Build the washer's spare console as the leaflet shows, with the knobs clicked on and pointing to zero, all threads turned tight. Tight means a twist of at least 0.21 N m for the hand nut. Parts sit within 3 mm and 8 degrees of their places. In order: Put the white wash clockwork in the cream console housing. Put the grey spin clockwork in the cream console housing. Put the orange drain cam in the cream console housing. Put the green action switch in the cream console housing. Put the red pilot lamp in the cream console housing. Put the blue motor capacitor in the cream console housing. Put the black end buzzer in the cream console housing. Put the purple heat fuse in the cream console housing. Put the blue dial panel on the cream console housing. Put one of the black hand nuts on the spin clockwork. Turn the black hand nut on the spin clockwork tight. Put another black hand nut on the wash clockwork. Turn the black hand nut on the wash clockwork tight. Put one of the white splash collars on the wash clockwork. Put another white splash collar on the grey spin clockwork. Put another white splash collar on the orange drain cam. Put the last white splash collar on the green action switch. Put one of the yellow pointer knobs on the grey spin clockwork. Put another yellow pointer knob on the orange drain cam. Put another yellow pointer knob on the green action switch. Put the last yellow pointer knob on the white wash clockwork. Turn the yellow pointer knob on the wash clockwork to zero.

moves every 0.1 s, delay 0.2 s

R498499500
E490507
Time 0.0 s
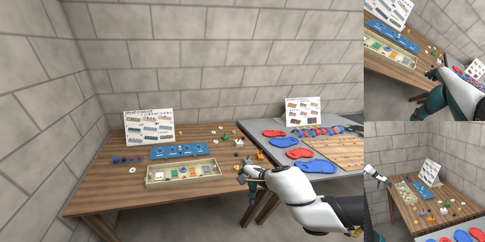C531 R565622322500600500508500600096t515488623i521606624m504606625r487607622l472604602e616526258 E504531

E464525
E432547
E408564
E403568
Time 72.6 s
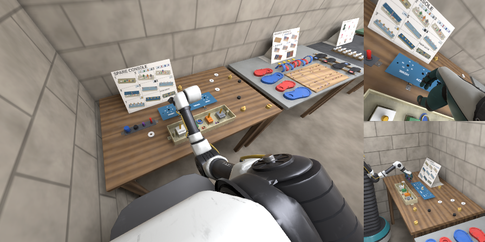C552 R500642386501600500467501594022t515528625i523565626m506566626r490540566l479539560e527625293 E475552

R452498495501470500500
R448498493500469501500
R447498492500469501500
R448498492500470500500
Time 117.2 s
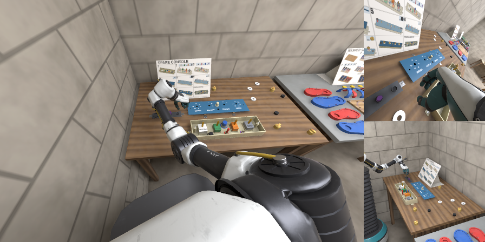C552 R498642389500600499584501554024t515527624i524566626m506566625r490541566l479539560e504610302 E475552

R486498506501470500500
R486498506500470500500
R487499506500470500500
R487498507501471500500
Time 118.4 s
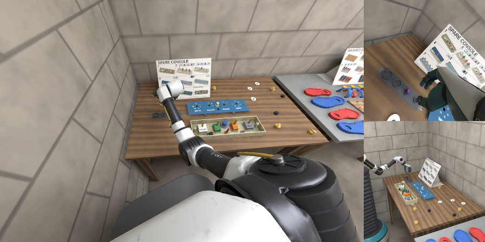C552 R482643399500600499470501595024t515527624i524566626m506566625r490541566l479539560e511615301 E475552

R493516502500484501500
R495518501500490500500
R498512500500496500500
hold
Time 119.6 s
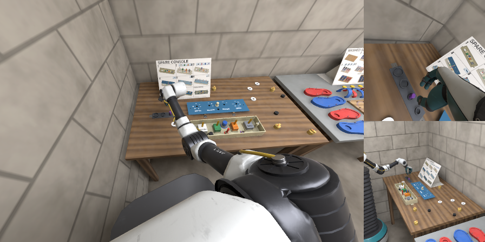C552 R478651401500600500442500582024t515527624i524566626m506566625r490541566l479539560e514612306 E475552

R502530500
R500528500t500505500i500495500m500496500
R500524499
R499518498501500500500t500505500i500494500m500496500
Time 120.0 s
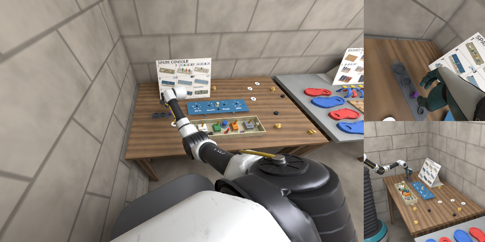C552 R478659401500600500442500581024t515527624i524566626m506566625r490541566l479539560e515612306 E475552

R499509498t500505500i500494500m500496500
Rt500504500i500494500m500496500
R500498499t500504500i500494500m500496500
Rt500500499i500499499m500495500
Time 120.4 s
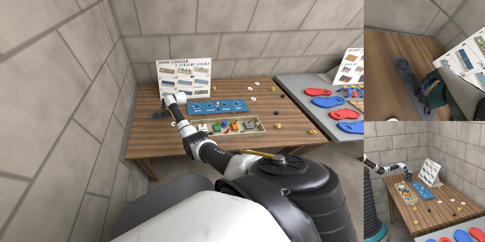C552 R478668401500600500442500581012t515533624i524559626m506561625r490541566l479539560e515612306 E475552

Rt500502499i499498499m501500500
Rt501507498i499496499m500499499r500500499l500500499
Rt501508498r500500497l500500497
hold
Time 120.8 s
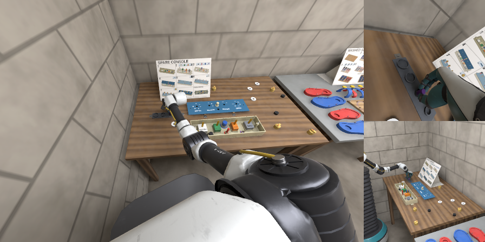C552 R478668401500600500442500581009t515533624i524557625m506558626r490541566l479539560e515612306 E475552

Rm500498499r500500497l500500497
Ri499495498r500500497
Rl500501498
R499494499r500501498
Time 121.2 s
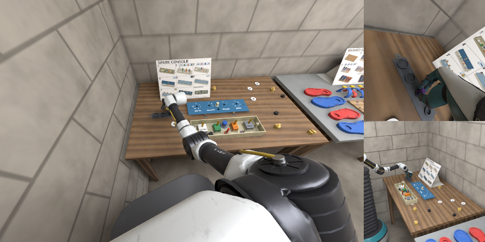C552 R478668401500600500442500581007t515535624i524556626m506559625r490541563l479539557e515612306 E475552

R499487499r500501498l500501499
R499478499m500497499l500500499
R500472498l500500499
R501464498
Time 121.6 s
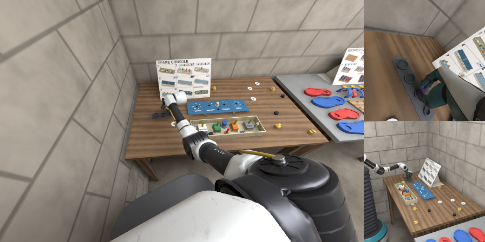C552 R478666401500600500442500581007t515535624i524556626m506559625r490541560l479540555e515612306 E475552

R502454497500499500500t501507499r499501499
R512454492500494500500t501508498
R528467481500486500500r500501499l500501499
R542482473499479500500r500500499
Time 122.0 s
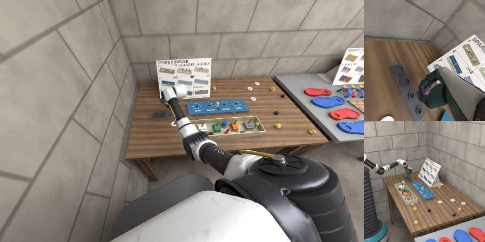C552 R479654401500600500442500581007t515535624i524556626m506558625r490541559l478540554e515613306 E475552

R548492469499476500500
R549497468499475500500
R550499467499474500500
R549499468499474500500
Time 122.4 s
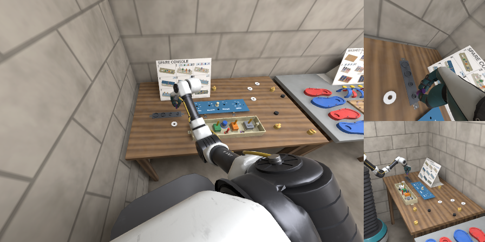C552 R494642392500600501423499564007t515535624i524556626m506559625r490542558l478541553e531618304 E475552

R549499467499474500500
R548499467499475500500
R549499468499475500500
R544498472499478501500
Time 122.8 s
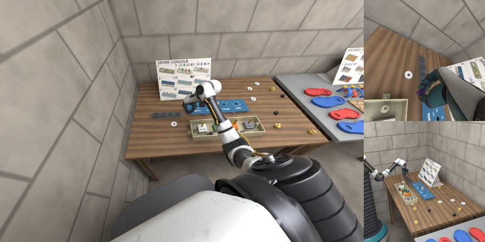C552 R514642379500600501405500532007t515535624i524556626m506559625r490542558l478541553e559617301 E475552

R536498477499482501500
R524499484499488500500
R510499492
hold
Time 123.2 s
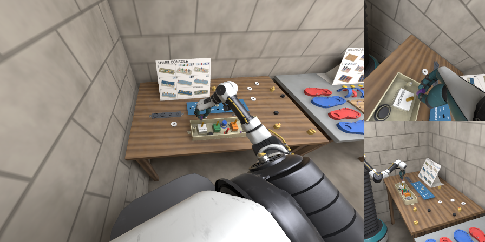C552 R532642367500600501400500500007t515535624i524556626m506559625r490542558l478541553e584606297 E475552

hold
hold
hold
hold
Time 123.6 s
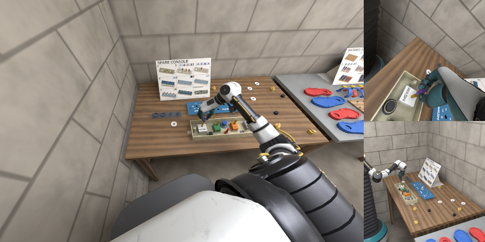C552 R534642365500600500400500496007t515535624i524556626m506559625r490542558l478541553e588604297 E475552

B501498496
B503491484
B505482467
R502500501500500501500 B507473452
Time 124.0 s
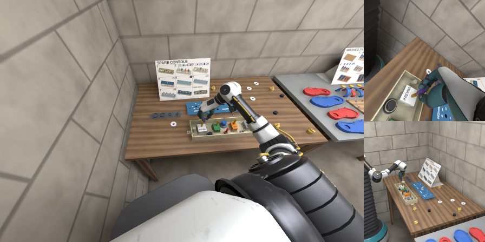C552 R535642366500600500400500496007t515535624i524556626m506559625r490542558l478541553e587604297 E475552

R503500501 B509467441
B510464436
B509464435
B508467440
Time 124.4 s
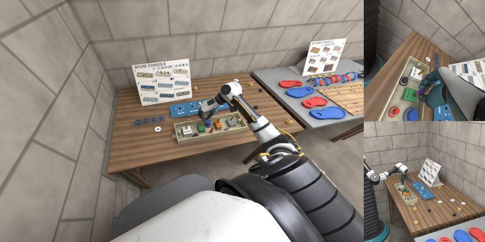C552 R535643366500600500400500496007t515535624i524556626m506559625r490542558l478541553e585604297 E475552

B507473450
Rt502508498m500496498 B506481464
B503489480
hold
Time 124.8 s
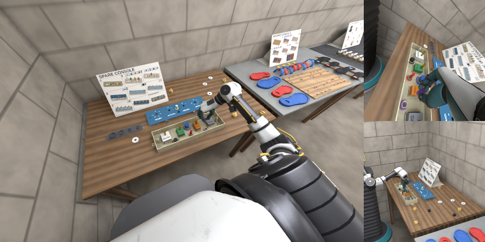C552 R534643365499600500400499496007t515535624i524556626m506558625r490542558l478541553e585604296 E475552

hold
R499498499
hold
hold
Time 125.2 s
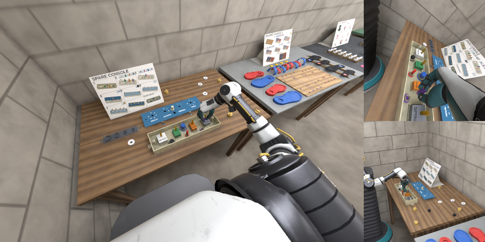C552 R534642365500600500400500496007t516535625i524556626m507558625r490542558l478541553e588604297 E475552

R500508501
R499516500
R498519499500499500500
R499516500500499499500
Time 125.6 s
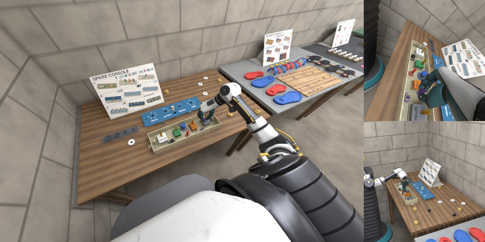C552 R534645366499600500400499496007t516535625i524556626m507558625r490542558l478541553e587604296 E475552

R499509500
hold
hold
R499498499
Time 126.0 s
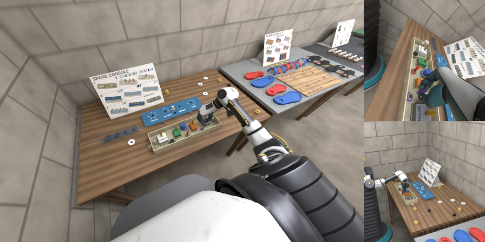C552 R534651366500600500400500495007t516535625i524556626m507558625r490542558l478541553e583608296 E475552

hold
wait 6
R500511498
R500523498
R499527498
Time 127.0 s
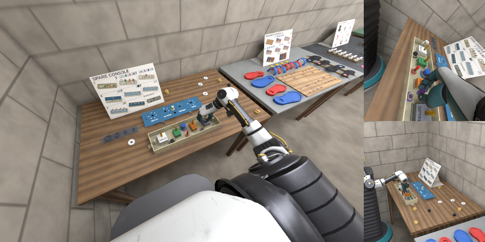C552 R534651366500600500400500495007t516535625i524556626m507558625r490542558l478541553e583609296 E475552

R499523499
R499516499
R499510499
R499506499
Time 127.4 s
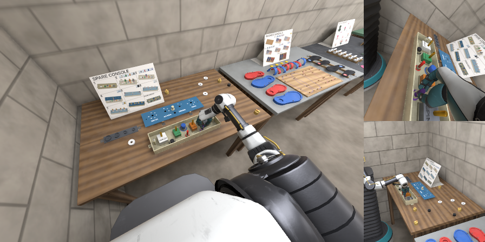C552 R534662366500600499400500495007t516535625i524556626m507558625r490542558l478541553e579613294 E475552

R500505499
R499506499
R499506499
hold
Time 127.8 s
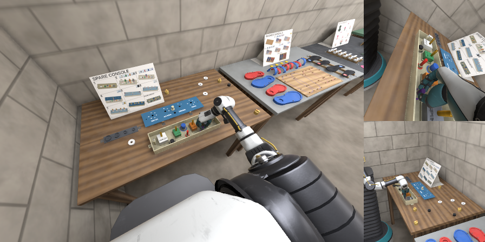C552 R535666366500600500400500495007t516535625i524556626m507558625r490542558l478541553e577614293 E475552

Rt501507498i499496499m499498499
Rt501506498
Rr500500501l501499501
hold
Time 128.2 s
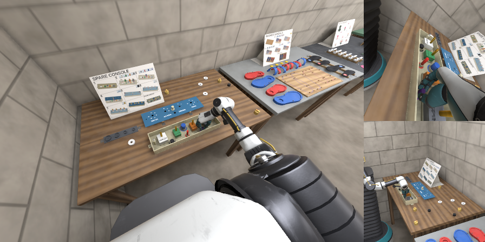C552 R534667366500600500400500495007t515535625i525556626m506558625r490542558l478541553e576615293 E475552

hold
Rt500503499i499498499m500499499
R500498500t500500501i500501500m500500501r500500499l500501499
Rt500498500i500502500m500502500
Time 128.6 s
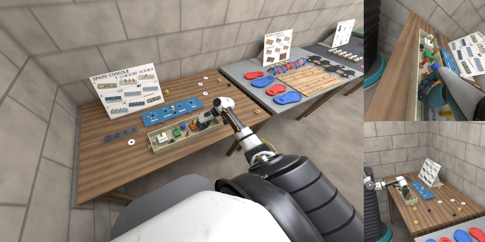C552 R534667366500600500400500495007t516535624i524556626m506558625r490542559l479540554e576615293 E475552

R499497499t500496500i500504500m500504500
R499498499
Rt500498500i500506500r500500501l500499501
Ri500504500r500498503l501498503
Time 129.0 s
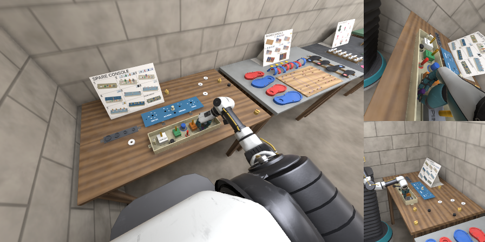C552 R534667366500600500400500495013t515532625i524559626m506561625r490542558l478541553e576615293 E475552

hold
Rr500500502l500500502
R499490499r500500502l500500501
R499475499l500500501
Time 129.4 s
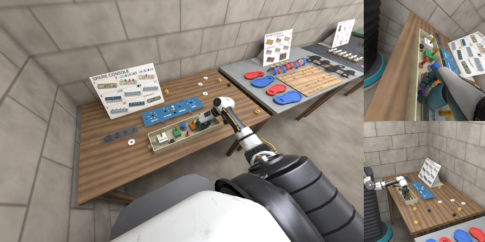C552 R535667366500600500400500495017t515531625i524564626m506562625r490540561l479539555e576615293 E475552

R499459499t500495500i500504500m500505501r500500502l500500502
R498448500500501500500r500500502
R489451507500505500500i499503499m501504500r500500502l500500502
R475463519500512500500r500500502
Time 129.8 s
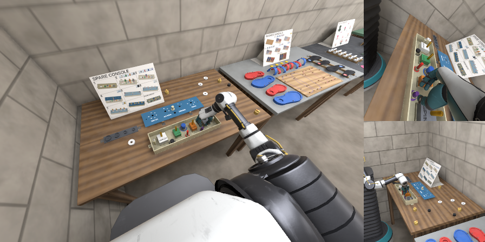C552 R534655366500600500400500495022t515528625i524566626m506565625r490541563l478540557e580612294 E475552

R462479529500518501500r500500502
R455490535500522500500l501500501
R454496536500523500500
R454498536500523500500
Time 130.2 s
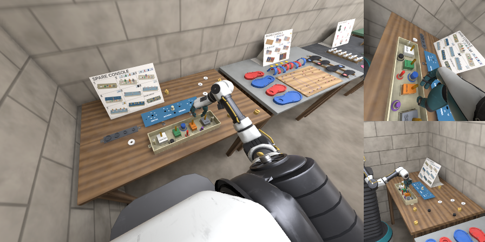C552 R525643373500600500401500510026t515526625i523567625m507567625r490540565l478539559e574611300 E475552

R455499536501523500500
R455499535501523499500
R459499531501521499500
R466498526502517499500
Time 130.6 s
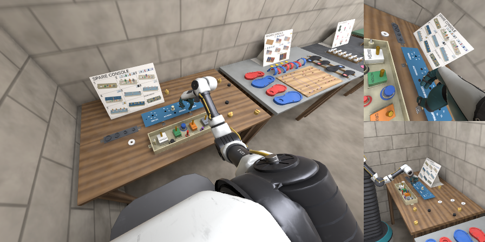C552 R505642390499600499411500546027t515526625i523568625m507567625r490540566l479539559e548616307 E475552

R478499517502512499500
R490499507
R498499500
hold
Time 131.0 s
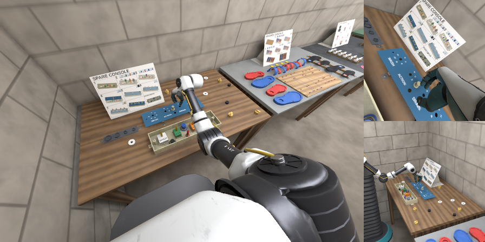C552 R493642400500600500423500564027t515526625i523568625m507567625r490540566l479539559e530613311 E475552

hold
B500499501
B501492508
B502480520
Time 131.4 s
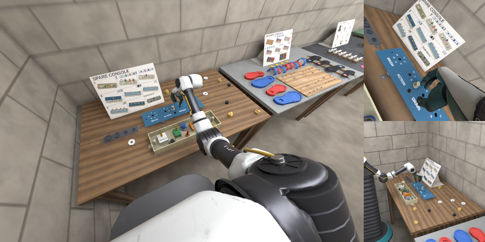C552 R493642400500600500423500564027t515526625i523568625m507567625r490540566l479539559e529613311 E475552

B504468533
B505460541
B506458543
B505462539
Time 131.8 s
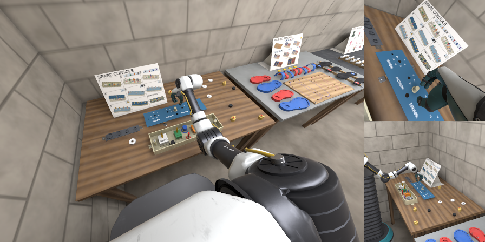C552 R494642401500600501423500564027t515526625i523568625m507567625r490540566l479539559e530613310 E475552

B504472529
B502486515
hold
hold
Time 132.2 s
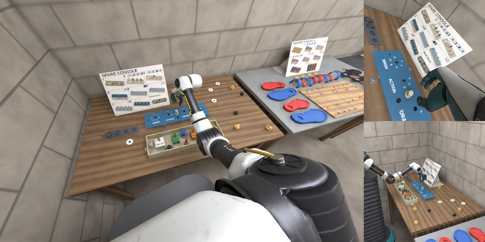C552 R492643399499600500423500564027t515526625i523568625m507567625r490540566l479539559e526612309 E475552

hold
hold
hold
hold
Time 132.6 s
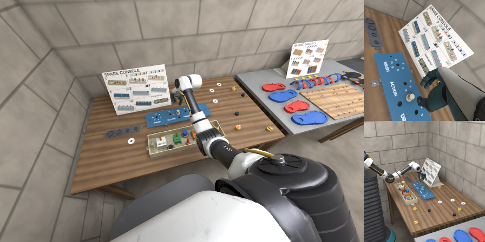C552 R493642400500600501423500564027t515526625i523568625m507567625r490540566l479539559e529613311 E475552

hold
hold
hold
hold
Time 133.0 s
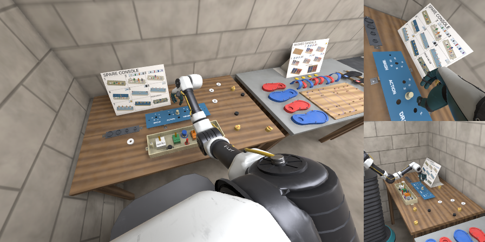C552 R493642400500600500423500564027t515526625i523568625m507567625r490540566l479539559e528612310 E475552

R499508499
R498517499
R497521498
R497517498500500500500
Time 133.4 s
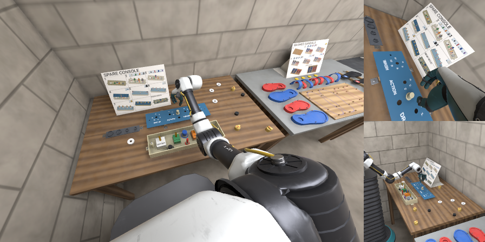C552 R492645400500600500423500564027t515526625i523568625m507567625r490540566l479539559e529613310 E475552

R498510498
hold
hold
hold
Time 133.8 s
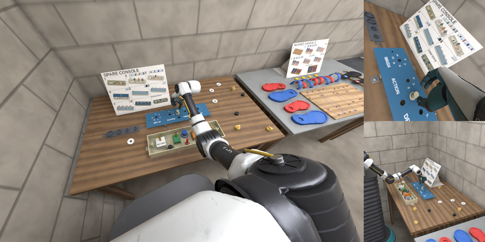C552 R492651400500600500423500564027t515526625i523568625m507567625r490540566l479539559e528614309 E475552

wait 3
R500509501
R501519503
R501526502
R500525501t500506499i500496500m500495500
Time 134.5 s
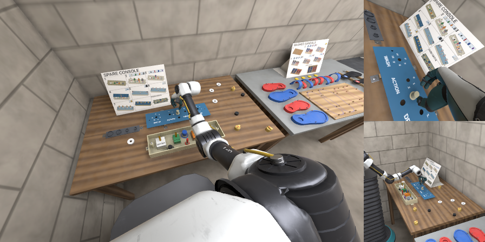C552 R492654400500600500423500564027t515526625i523568625m507567625r490540566l479539559e528614309 E475552

R499522499
R499516498t500505500i500496500m500495500
R500508498t500503500i500496500m500495500
Rt500498500i500496500m500495500
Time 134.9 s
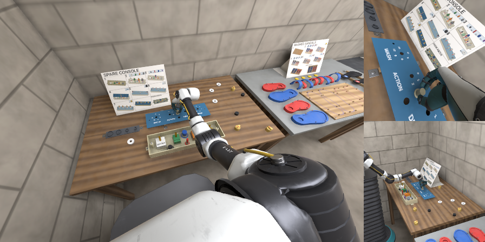C552 R492664401500600500423500564018t515530624i523564625m507563625r490540566l479539559e527613309 E475552

Ri500496500m499500500
Ri500496500
Ri500496500
Rt500503500i500499500m500498500
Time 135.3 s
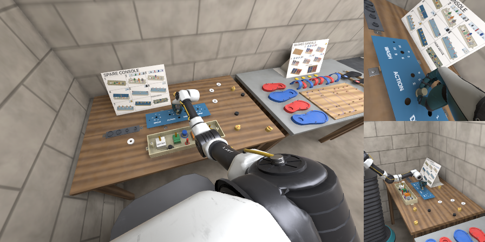C552 R492666401500600500423500564016t515529624i523560625m506561626r490540566l479539559e527613309 E475552

Rt500508499i499498499m500495499r500500498l500500499
Rt501508498m500495498r500500497l500500497
Rt500506498
Rt501507498i500496498m500496498r500500497l501500497
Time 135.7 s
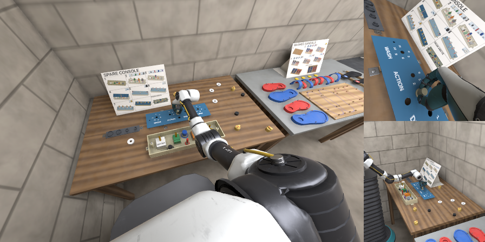C552 R492666401500600500423500564014t515530624i523559625m506560625r490540565l479539559e527614309 E475552

Rt500508498r500500497
Ri500496499l501501498
Rt500509498i499496499m500495498r500500497l500500498
Rl500500498
hold
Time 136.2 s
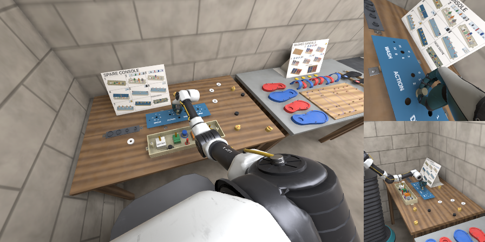C552 R492666401500600500423500564013t515531624i524558625m506560625r490540561l479540555e527614309 E475552

Rt501509498r500501498l500501498
hold
hold
R499490499r499501499l500501499
R499482499
